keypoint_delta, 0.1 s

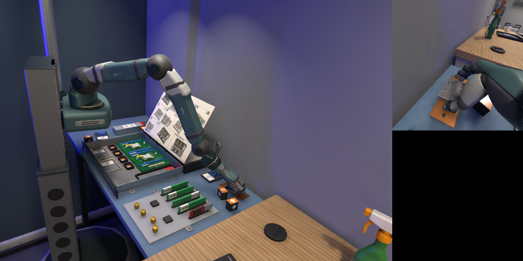R 229 670 963, 39 86 34, 65 0 -76, 68, tips 15 5 125, 24 89 126, 6 89 125. Base. Camera 1548, 4 40 92, 100 -9 0

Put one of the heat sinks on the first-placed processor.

R500507500497500503503500497t500500500i500500500m500500500 B500500500
